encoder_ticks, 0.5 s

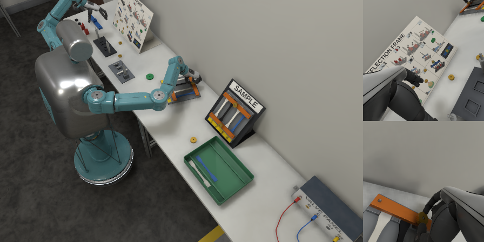R joints 92 33 -80 75 44 -85 79, 683 -267 32, 0 0 -100, 80 -60 0, 11, tips 13 29 106, 18 64 108, 7 45 63. L joints -7 78 52 103 94 -88 -13, 428 503 172, 0 0 -100, -94 33 0, 96, tips 15 12 123, 21 -106 124, 4 -106 125. Torso joints 212. Base. Camera -34 -1134 1281, 32 45 -83, 81 -59 0
3100,2418,1143,2901,2552,1079,2943,11,13,29,106,18,64,108,7,45,63,1969,2936,2639,3219,3118,1051,1902,96,15,12,123,21,-106,124,4,-106,125,212,0,0,2048

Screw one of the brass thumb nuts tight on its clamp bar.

3101,2385,1146,2865,2537,1032,3009,0,22,47,97,21,48,99,7,45,63,1969,2936,2638,3219,3118,1052,1902,96,15,12,123,21,-106,124,4,-106,125,212,0,0,2048
